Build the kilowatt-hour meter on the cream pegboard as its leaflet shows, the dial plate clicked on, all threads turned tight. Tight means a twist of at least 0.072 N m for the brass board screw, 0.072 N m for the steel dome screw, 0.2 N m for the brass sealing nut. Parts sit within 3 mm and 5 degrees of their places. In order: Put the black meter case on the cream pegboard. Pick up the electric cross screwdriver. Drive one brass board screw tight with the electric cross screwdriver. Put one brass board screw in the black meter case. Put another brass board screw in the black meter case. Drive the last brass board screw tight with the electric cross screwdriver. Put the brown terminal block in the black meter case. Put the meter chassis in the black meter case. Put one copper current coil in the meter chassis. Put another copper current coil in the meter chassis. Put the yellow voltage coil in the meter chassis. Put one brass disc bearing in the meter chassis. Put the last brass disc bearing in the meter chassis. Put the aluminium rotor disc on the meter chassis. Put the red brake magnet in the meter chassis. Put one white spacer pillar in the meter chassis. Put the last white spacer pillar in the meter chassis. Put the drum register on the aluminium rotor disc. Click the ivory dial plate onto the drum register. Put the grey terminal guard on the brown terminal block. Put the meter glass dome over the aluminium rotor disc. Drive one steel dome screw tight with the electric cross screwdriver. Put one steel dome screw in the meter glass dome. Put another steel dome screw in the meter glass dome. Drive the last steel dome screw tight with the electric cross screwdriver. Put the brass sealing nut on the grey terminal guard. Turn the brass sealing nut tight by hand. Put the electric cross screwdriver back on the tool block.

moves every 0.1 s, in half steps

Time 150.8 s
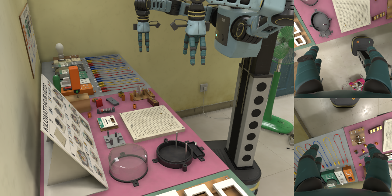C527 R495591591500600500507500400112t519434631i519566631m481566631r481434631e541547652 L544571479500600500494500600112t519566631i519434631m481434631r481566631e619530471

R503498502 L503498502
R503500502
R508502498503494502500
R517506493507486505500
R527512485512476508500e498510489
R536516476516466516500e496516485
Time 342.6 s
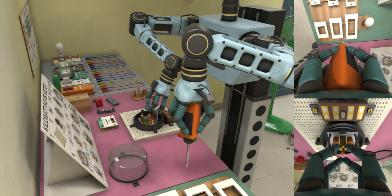C527 R504633488455588482537499407011t519487631i519514631m481507628r481494628e491556558 L527590388500600500403500474019t519518630i519482630m481483630r481517630e601558387

R507502507493492503500 Li502543467m502542469r502457468
R505504506 Li502543467m502542469r502457468
R504506505 Li502543467m502542469r502457468
R502508504 Li502543467m502542469r502457468
R501508503 Li502543467m502542469r502457468
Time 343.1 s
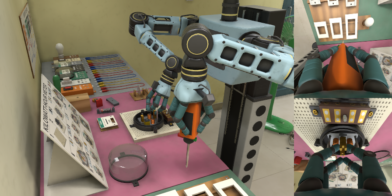C527 R505635489455587478540498408011t519487631i519514631m481507628r481494628e491556559 L527590388500600500403500474019t519518630i519482630m481483630r481517630e601558387

R502508501 Li502543467m502542469r502457468
R501508503 Li502543467m502542469r502457468
R502506504 Li502543467m502542469r502457468
R502506504 Li502543467m502542469r502457468
R502506504 Li502543467m502542469r502457468
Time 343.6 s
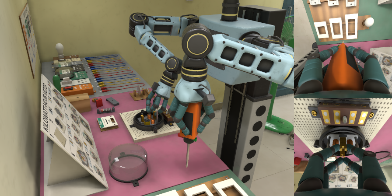C527 R505636489455587478540497408011t519487631i519514631m481507628r481494628e491557559 L528590388500600500403500474019t519518630i519482630m481483630r481517630e601558387

R501508503 Li502543467m502542469r502457468
R501498503 Li502543467m502542469r502457468
Li502543467m502542469r502457468
Li502543467m502542469r502457468
Li502543467m502542469r502457468
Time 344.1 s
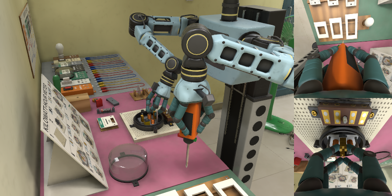C527 R505636489455587478540498408011t519487631i519514631m481507628r481494628e491557559 L527590388500600500403500474019t519518630i519482630m481483630r481517630e601558387

Li502543467m502542469r502457468
Li502543467m502542469r502457468
R503500502 Li502543467m502542469r502457468
R503506502 Li502543467m502542469r502457468
R503508502501500503500 Li502543467m502542469r502457468
Li502543467m502542469r502457468
Li502543467m502542469r502457468
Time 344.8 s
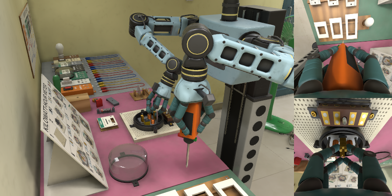C527 R505636489454586478539498408011t518487631i519514631m481507628r481494628e491557558 L528590388500600500403500474019t519518630i519482630m481483630r481517630e601558387

R502504504500500500500 Li502543467m502542469r502457468
Li502543467m502542469r502457468
R501500503 Li502543467m502542469r502457468
Li502543467m502542469r502457468
Li502543467m502542469r502457468
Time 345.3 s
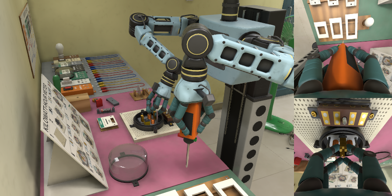C527 R505636489454586479539498408011t518487631i519514631m481507628r481494628e491557558 L527590388500600500403500474019t519518630i519482630m481483630r481517630e601558387

R501500503 Li502543467m502542469r502457468
Li502543467m502542469r502457468
Li502543467m502542469r502457468
Rt500506498i500488496m500497499r500503499 Li502543467m502542469r502457468
Rt500503499i500495498m500499499r500501499 Li502543467m502542469r502457468
Rt500499500i500501500m500501500r500499500 Li502543467m502542469r502457468
Rt500497500i500503500m500503500r500497500 Li502543467m502542469r502457468
Rt500496500i500504500m500504500r500496500 Li502543467m502542469r502457468
Li502543467m502542469r502457468
Ri500501500m500504501r500495501 Li502543467m502542469r502457468
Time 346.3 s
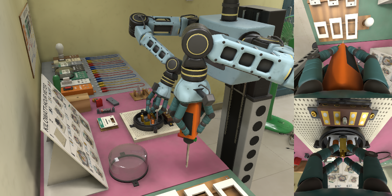C527 R505636489454586479539498408019t518483631i519518631m481510628r481490628e491557558 L527590388500600500403500474019t519518630i519482630m481483630r481517630e601558387

Rm500505502r500494502 Li502543467m502542469r502457468
Rm500506502r500494502 Li502543467m502542469r502457468
Rm500505502r500495502 Li502543467m502542469r502457468
Li502543467m502542469r502457468
Rm500502501r500498501 Li502543467m502542469r502457468
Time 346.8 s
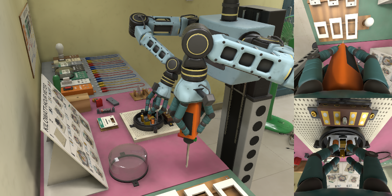C527 R505636489454586479540498408020t518482631i519518631m481517631r481483631e491557558 L527590388500600500403500474019t519518630i519482630m481483630r481517630e601558387

Li502543467m502542469r502457468
R501484503 Li502543467m502542469r502457468
R501460503m500501500r500499500 Li502543467m502542469r502457468
R500428510501504498500 Li502543467m502542469r502457468
R497400522501510496500 Li502543467m502542469r502457468
R491406555501528491500 Li502543467m502542469r502457468
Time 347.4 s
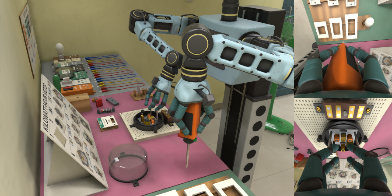C527 R505628490455587479538498408019t518482631i519518631m481518631r481482631e491552561 L527590388500600500403500474019t519518630i519482630m481483630r481517630e601558387

R480432596503548485500 Li502543467m502542469r502457468
R473464623505566479500 Li502543467m502542469r502457468
R470488635505578475500 Li502543467m502542469r502457468
R470500630504584473500 Li502543467m502542469r502457468
R472508624502586472500 Li502543467m502542469r502457468
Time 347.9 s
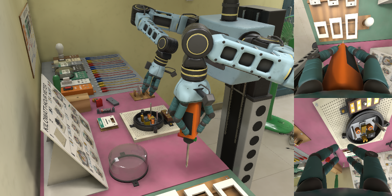C527 R500619511462593498499497400019t518482631i519518631m481518631r481482631e493549580 L527590388500600500403500474019t519518630i519482630m481483630r481517630e601558387

R474510621498586472500 Li502543467m502542469r502457468
R476512619495586472500 Li502543467m502542469r502457468
R474512621491586474500 Li502543467m502542469r502457468
R474514621488586475500 Li502543467m502542469r502457468
R474516625486586478500 Li502543467m502542469r502457468
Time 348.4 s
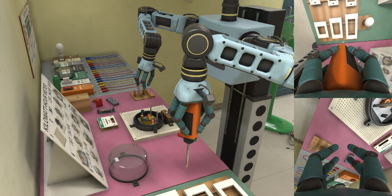C527 R495622533483598510445498417019t518482631i519518631m481518631r481482631e502554604 L527590388500600500403500474019t519518630i519482630m481483630r481517630e601558387

R473520630483586479500 Li502543467m502542469r502457468
R472524632483580483500 Li502543467m502542469r502457468
R474532628483572486500 Li502543467m502542469r502457468
R479538607487558491500 Li502543467m502542469r502457468
R486542580490544493500 Li502543467m502542469r502457468
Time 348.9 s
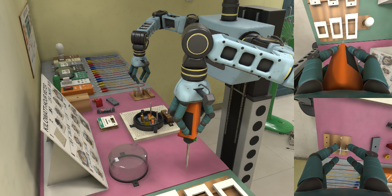C527 R489627557498600502411500455019t518482631i519518631m481518631r481482631e522562625 L527590388500600500403500474019t519518630i519482630m481483630r481517630e601558387

R492534550 Li502543467m502542469r502457468
R496522527498514499500 Li502543467m502542469r502457468
Li502543467m502542469r502457468
Li502543467m502542469r502457468
Li502543467m502542469r502457468
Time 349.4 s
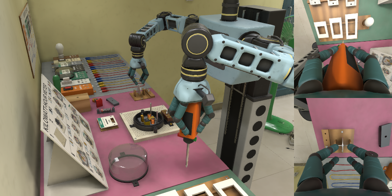C527 R488631563500600500406500466019t518482631i519518631m481518631r481482631e528564628 L527590388500600500403500474019t519518630i519482630m481483630r481517630e601558387

Li502543467m502542469r502457468
Li502543467m502542469r502457468
Li502543467m502542469r502457468
Li502543467m502542469r502457468
R501500498 Li502543467m502542469r502457468
Li502543467m502542469r502457468
Li502543467m502542469r502457468
Li502543467m502542469r502457468
Li502543467m502542469r502457468
Li502543467m502542469r502457468
Li502543467m502542469r502457468
R503504502t500502500i500498500m500498500r500503500 Li502543467m502542469r502457468
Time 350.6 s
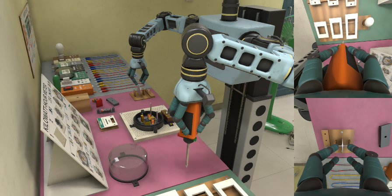C527 R488631563500600500406500466019t518482631i519518631m481518631r481482631e527564627 L527590388500600500403500474019t519518630i519482630m481483630r481517630e601558387

R503516502t500503499i500494498m500495498r500506498 Li502543467m502542469r502457468
R505530503t500504500i500496500m500496500r500504500 Li502543467m502542469r502457468
R503540502t500503499i500494498m500495498r500505498 Li502543467m502542469r502457468
R503542502t500499501i500500501m500501501r500499501 Li502543467m502542469r502457468
R502534501t500501500i500498500m500498500r500502500 Li502543467m502542469r502457468
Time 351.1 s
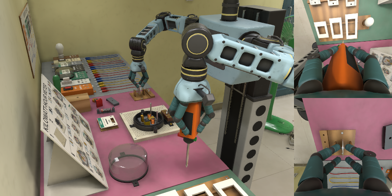C527 R488637563500600501406500466010t518486630i519512630m481513630r481487630e526564627 L527590388500600500403500474019t519518630i519482630m481483630r481517630e601558387

R502524501t500499501i500501501m500502501r500498501 Li502543467m502542469r502457468
Rt500502499i500497499m500497499r500503499 Li502543467m502542469r502457468
Rt500500501i500501501m500501501r500500501 Li502543467m502542469r502457468
Rt500503499i500496499m500497499r500504499 Li502543467m502542469r502457468
Rt500506498i500491497m500491497r500509497 Li502543467m502542469r502457468
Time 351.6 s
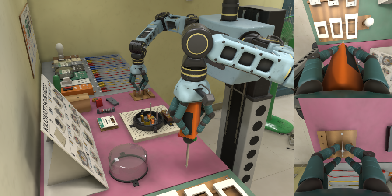C527 R488640563500600500406500466010t518486631i519512631m481513630r481487631e526565627 L527590388500600500403500474019t519518630i519482630m481483630r481517630e601558387

Rt500500501i500502500m500500501r500499500 Li502543467m502542469r502457468
Rt500498501i500504501 Li502543467m502542469r502457468
Rt500499501i500502502m500502502r500496502 Li502543467m502542469r502457468
R502500501t500505500i500497501m500497501r500497501 Li502543468m502542469r502457468
Rt500505500m500495500 Li502543468m502542469r502457468
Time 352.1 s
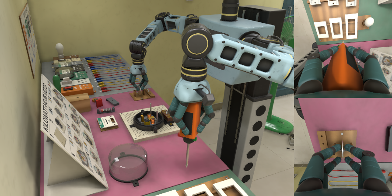C527 R488640563500600500406500466005t518489631i519511631m481511631r481488631e526565627 L527590388500600500403500474019t519518630i519482630m481483630r481517630e601558387

R503502499t500505500i500495500m500495500 Li502543467m502542469r502457468
Li502543467m502542469r502457468
Rt500504498i500493497m500494497r500507498 Li502543467m502542469r502457468
Rt500507496i500488494m500488494r500513495 Li502543468m502542469r502457468
Rt500510494i500484491m500485492r500516493 Li502543468m502542469r502457468
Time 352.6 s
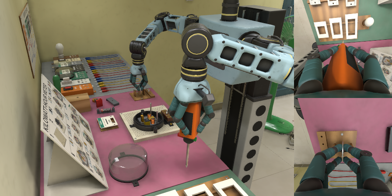C527 R488640563500600500406500466000t518493631i519507631m481506630r481491630e526565626 L527590388500600500403500474019t519518630i519482630m481483630r481517630e601558387

Rt500510495i500486492m500487493r500511495 Li502543467m502542469r502457468
R503496502 Li502543467m502542469r502457468
R503492502i500487493 Li502543467m502542469r502457468
R503476502 Li502543468m502542469r502457468
R502456501 Li502543468m502542469r502457468
